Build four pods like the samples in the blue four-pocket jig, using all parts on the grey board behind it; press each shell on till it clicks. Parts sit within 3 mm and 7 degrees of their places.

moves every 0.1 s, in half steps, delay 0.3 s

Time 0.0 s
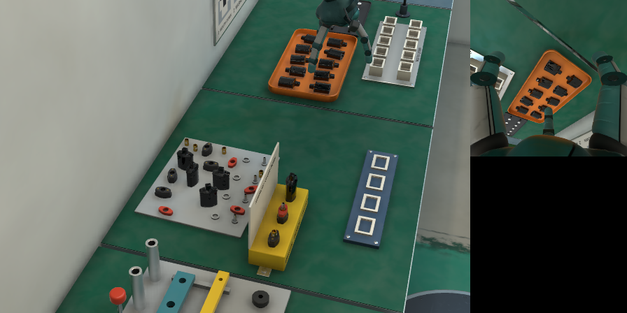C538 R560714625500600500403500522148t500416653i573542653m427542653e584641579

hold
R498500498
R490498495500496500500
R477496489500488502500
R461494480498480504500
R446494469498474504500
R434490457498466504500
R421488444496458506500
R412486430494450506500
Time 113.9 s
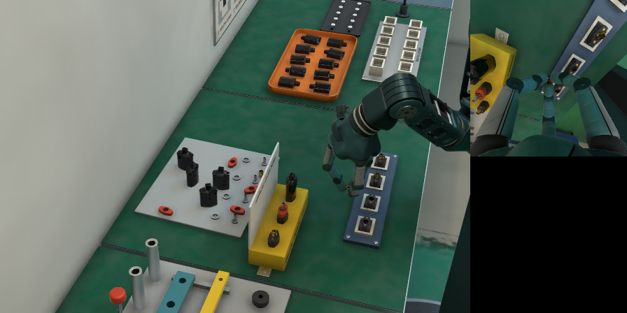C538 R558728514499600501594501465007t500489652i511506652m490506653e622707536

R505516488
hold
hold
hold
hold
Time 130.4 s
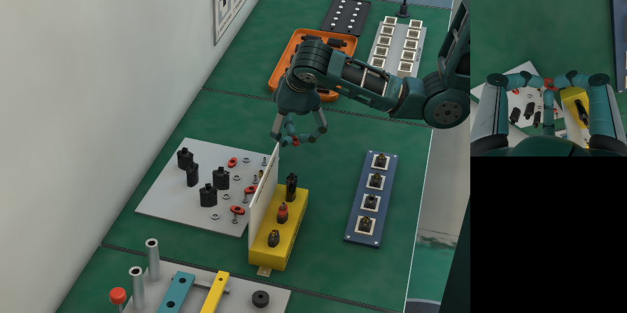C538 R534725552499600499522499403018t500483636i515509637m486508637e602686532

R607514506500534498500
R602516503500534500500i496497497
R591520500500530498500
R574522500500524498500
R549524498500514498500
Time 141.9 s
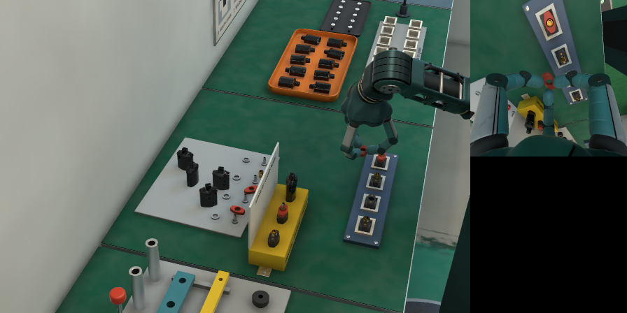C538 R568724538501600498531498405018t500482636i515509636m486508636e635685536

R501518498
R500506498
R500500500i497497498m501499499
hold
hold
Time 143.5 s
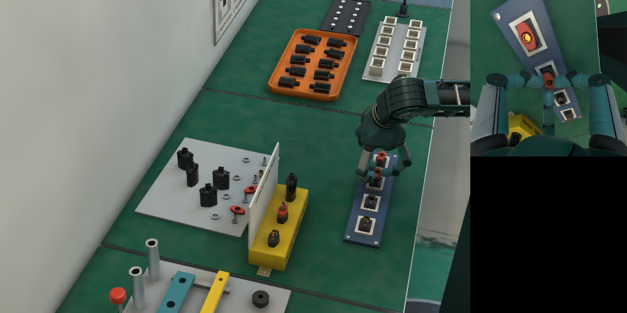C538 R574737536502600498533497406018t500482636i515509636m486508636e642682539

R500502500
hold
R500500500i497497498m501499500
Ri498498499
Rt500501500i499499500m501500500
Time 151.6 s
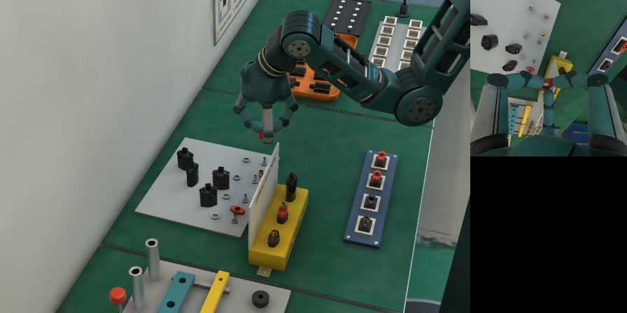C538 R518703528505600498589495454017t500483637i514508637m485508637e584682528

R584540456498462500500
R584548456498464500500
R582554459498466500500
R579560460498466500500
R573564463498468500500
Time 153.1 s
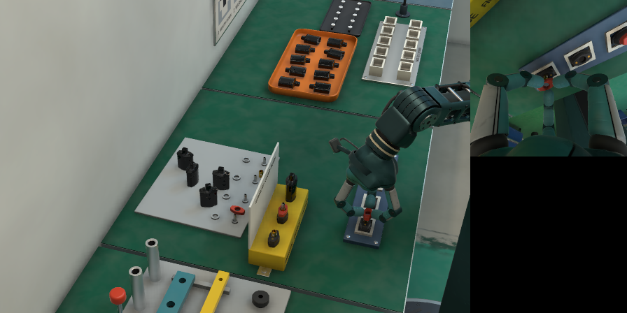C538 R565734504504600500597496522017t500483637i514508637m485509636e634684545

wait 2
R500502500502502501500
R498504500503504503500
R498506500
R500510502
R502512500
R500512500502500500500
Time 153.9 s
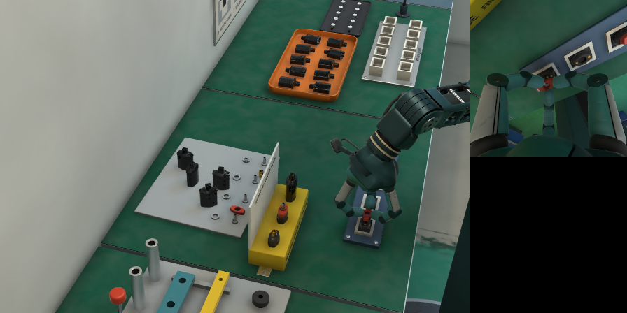C538 R565735504502600501598497521017t500482637i514508637m485509636e634684546

R500510500
R500506500
R500504500
hold
hold
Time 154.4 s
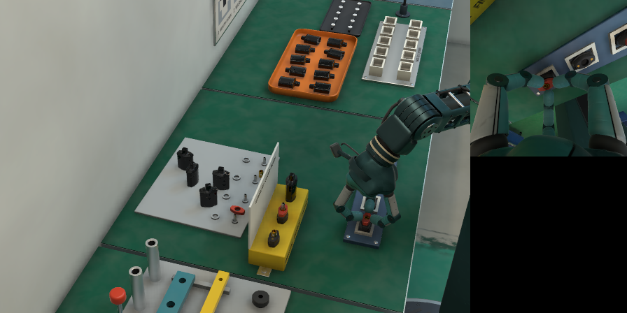C538 R565738504503600502598497521017t500482637i514508637m485509636e634684546

Rt500501499i497498497m503498498
Rt500501500i499499500m501499500
Rt500499500i501500500m499500500
Ri502501500m499501500
Rt500498500m498501500
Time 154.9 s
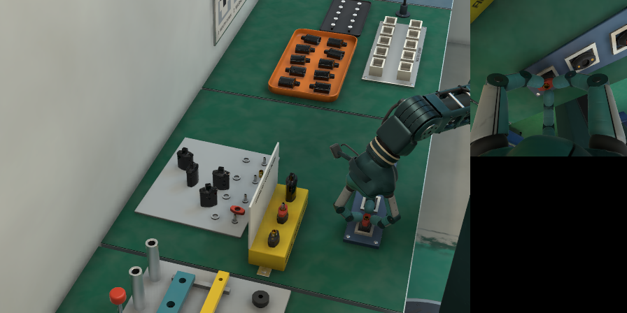C538 R565738504503600502598497521017t500482637i514508636m485509636e634684546

Rt500495500i505503500m495503500
R500498500
Rm497502500
hold
hold
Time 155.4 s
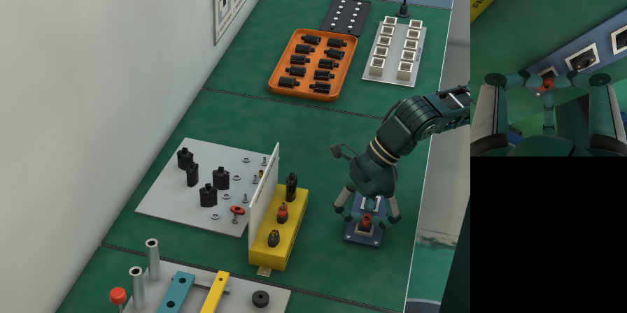C538 R565738504503600502598497521024t500479637i517510637m482510636e634684546

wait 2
R500488500
R500478500
R500474500
R500478500
R500486500
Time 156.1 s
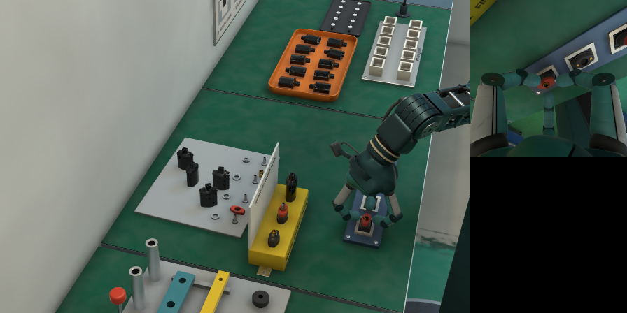C538 R565736504502600502598497521029t500477637i519511637m480511637e634684546

hold
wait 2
Rt500498502i502501502m498501502
Rt500486511i513508511m487508511
Rt500468517i533519518m468519518
Rt500453514i546527514m454526514
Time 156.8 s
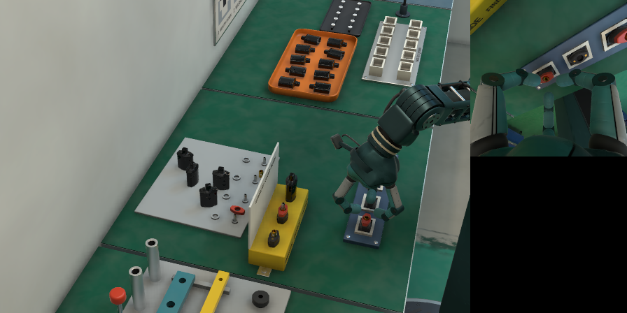C538 R565732504503600502598497521030t500476637i520511637m480512637e633684546

Rt500454505i541524505m459523505
Rt500470499
Rt500486497i510506497
hold
hold
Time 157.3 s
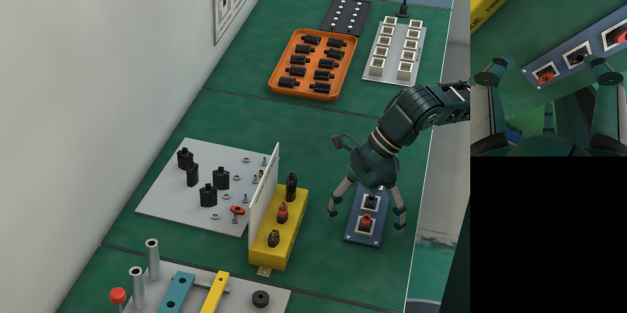C538 R565732504503600502598497521138t500424655i568539655m433539654e633684546

R500494500t500499500
R500488500
R500482500
R500478500t500504500i497498500m502499499
R498474500t500510500i492496500m507496500
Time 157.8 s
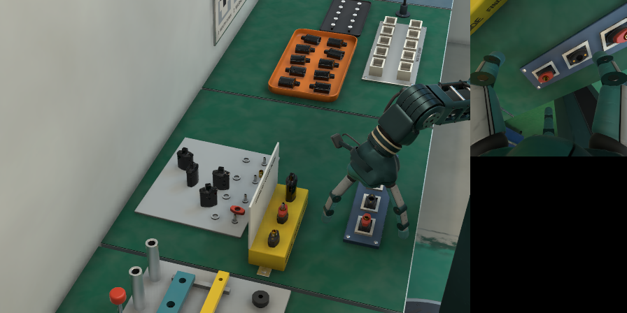C538 R565731504503600502598497521148t500416652i573542652m427542653e633684545

R494470501500502500500t500512500i489494500m510494500
R490466500500504500500t500510500i490494500m510494500
R486464501500506500500t500507500i490494500m509495500
R478462501500508500500t500505500i490494500m509495500
R472460503500510500500t500505500i490494500m509495500
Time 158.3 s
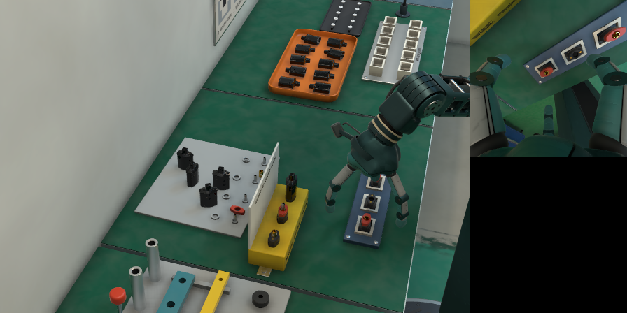C538 R564724504502600502598497519128t500428653i562536653m437536653e631685544

R466462502500512500500t500506500i490494500m509495500
R464464503500512500500t500507500i490494500m509495500
R461466501500514502500t500508500i490494500m510494500
R459468502500514502500t500508500i490494500m510494500
R457470502500516500500t500509500i490494500m510494500
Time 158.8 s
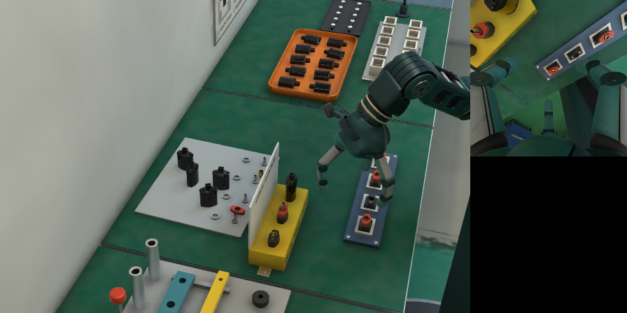C538 R556714505502600501599498510100t500437653i548528653m450529653e622687536

R456472505502516500500t500509500i490494500m510494500
R455474503502516500500t500508500i489494500m511494500
R455476503500516502500t500511500i489494500m511494500
R453478503500516502500t500512500i489494500m511494500
R453480503500518500500t500512500i489494500m511493500
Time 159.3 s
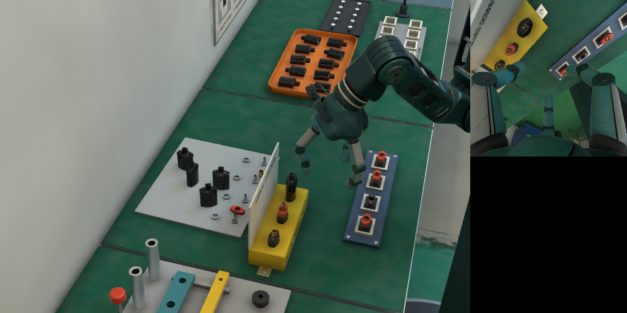C538 R546706506502600501600498497072t500449653i535520653m463521653e612687530

R453482501500518500500t500513500i489494500m511493500
R451484504500516502500t500513500i489494500m512493500
R451486504500516502500t500513500i495497500m506497500
R451488504500518502500t500513499i495497499m506497499
R453490503500518502500t500510499i498499499m502499499
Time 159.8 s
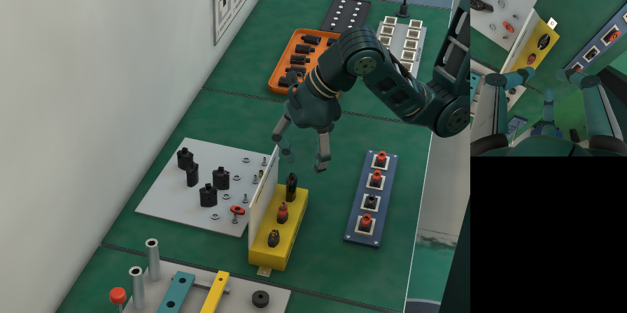C538 R534701507502600501598499481036t500467653i519511653m480512653e598685524

R453492503499518502500t500506497i489494495m512493495
R453496501498516500500t500501500i499499500m502499500
R451500502500516500500t500500501i499500499m501499499
R451502504500518502500t500508497i492495495m508495495
R451506504500518502500t500500501i502501501m498501501
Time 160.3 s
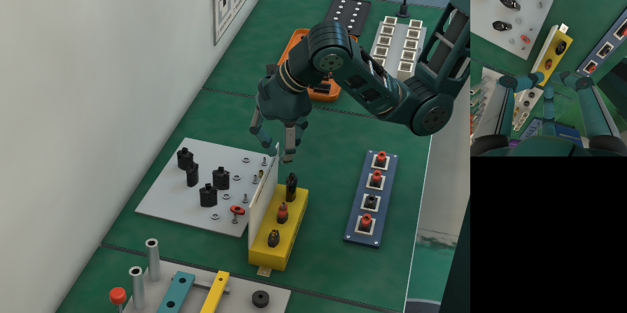C538 R521698507501600500594499466010t500483651i510506651m490506651e586682520

R453512503500516502500t500501500i500500501m500500501
R455520503500516502500t500505498i494497497m506496497
R459528502499516502500t500499500i502501501m498501501
R466536502499512502500t500499501i504503502m496503502
R474540502500508500500
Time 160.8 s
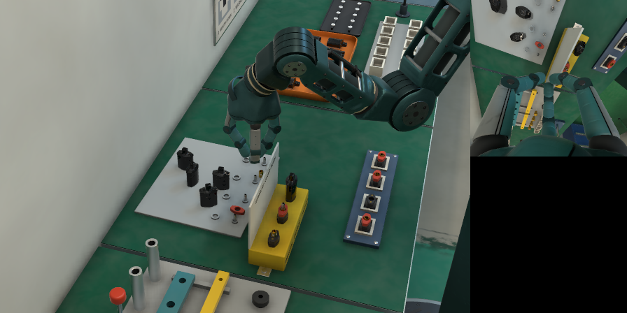C538 R508700508501600500588500452008t500485652i509505651m491505651e577678518

R484542502500506500500
R492542500500504502500
R498540499
R500536500
R500532500
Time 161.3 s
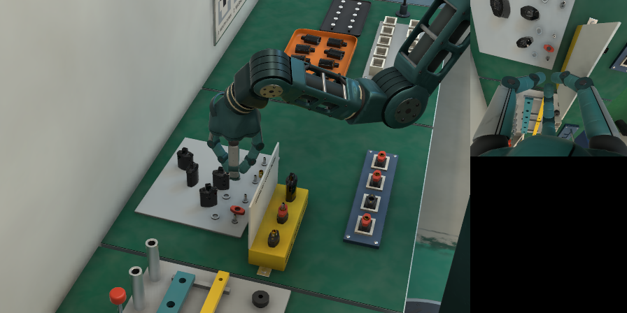C538 R501711509501600500583499444012t500485652i512507652m488507652e573676518

R500528500
R500524500
R502520500
R502518500
R500516500
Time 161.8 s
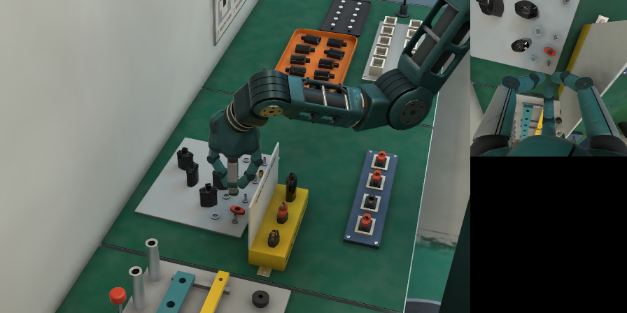C538 R500720509500600500583500444012t500485652i512507652m488507653e576678519

R500512500
R500510500
R500508500
hold
hold
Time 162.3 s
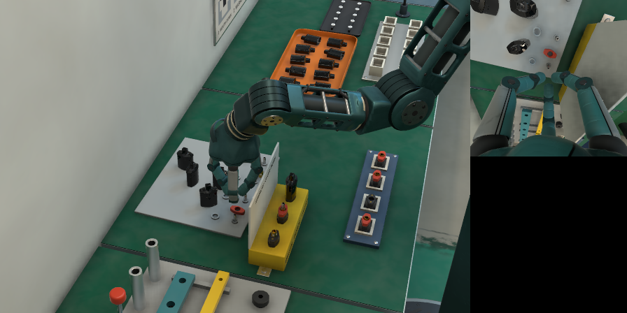C538 R500724509500600500583500444012t500485652i512507652m488507653e577678519

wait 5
R500506500
R500514500
R502522500
R502528500
R500534498
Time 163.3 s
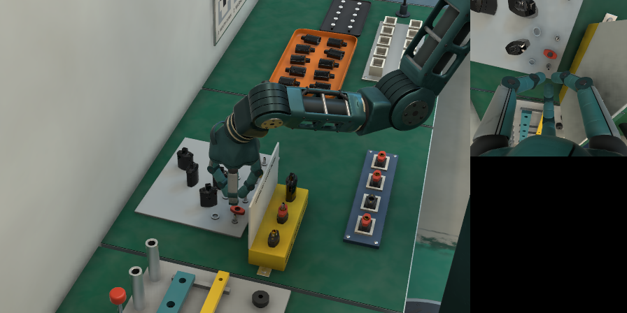C538 R500726509500600500583500444012t500485652i512507652m488507653e577678519

R500538500
R500536500
R500530500
R500522500
R500514500
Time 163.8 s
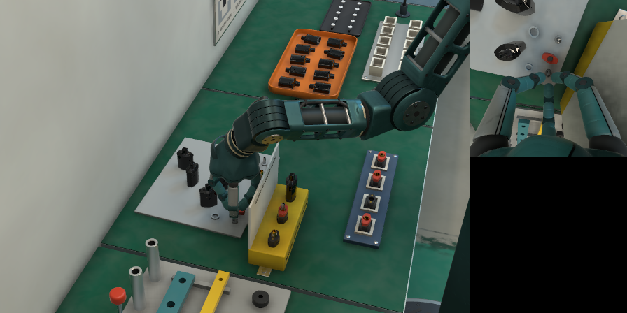C538 R500735508500600500583500444012t500485652i512507652m488507653e578678519

R500508500
R500502500
hold
Rt500502500i498499500m502499500
Rt500504500i496498500m504497500
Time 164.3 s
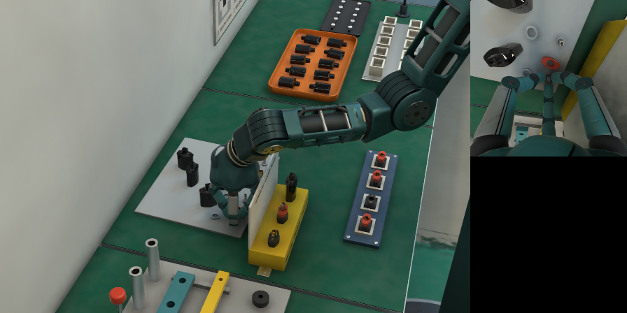C538 R500738508500600500583500444012t500485652i512507652m488507653e578678519

Rt500504500
Rt500504500i496498500m505497500
Rt500504500i496498500m505497500
Rt500502500i499500500m501500500
Rt500502499i497498498m504498497
hold
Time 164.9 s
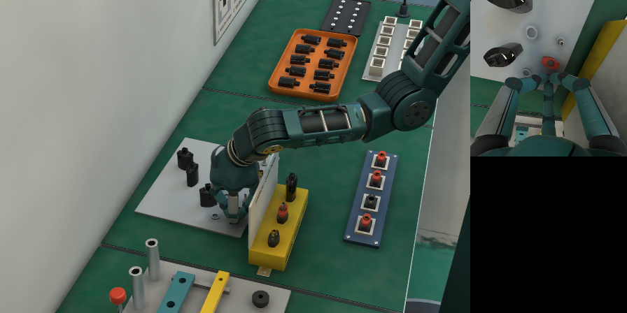C538 R500738508500600500583500444004t500489652i509505653m491505653e578678519

hold
hold
R500488500
R500474500
R500458500
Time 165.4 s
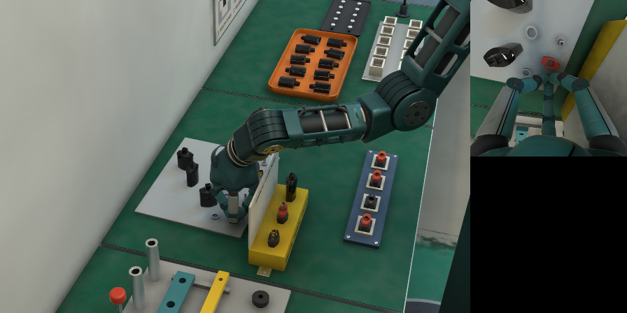C538 R500738508500600500583500444003t500490652i508505652m492505653e578678519

R500448500
R500434500
R500426500
R500416500
R504410501
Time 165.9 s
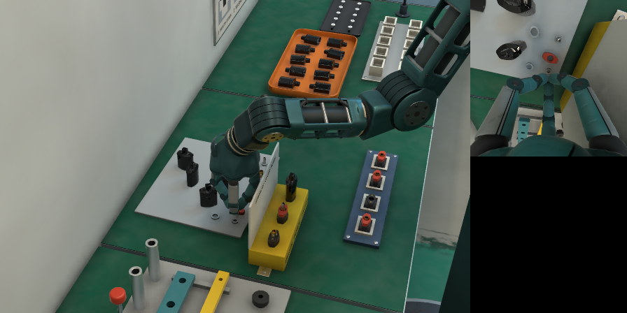C538 R500730508500600500583500444003t500490652i508505652m492505652e578678519

R524410498
R549416496500498498500
R577444495
R597472494501496498500
R609500491501496498500
